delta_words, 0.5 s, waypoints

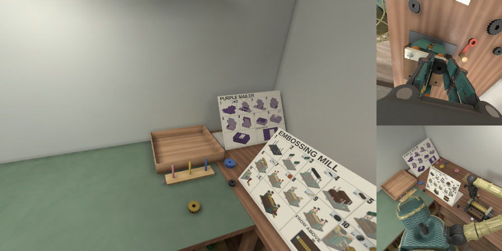R 561 429 60, 4 99 -14, 96 0 29, 31. Base. Camera 597, 0 47 88, 100 0 0

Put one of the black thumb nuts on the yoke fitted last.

R up 1 near 1 tipaway 1 open 15 B500500500
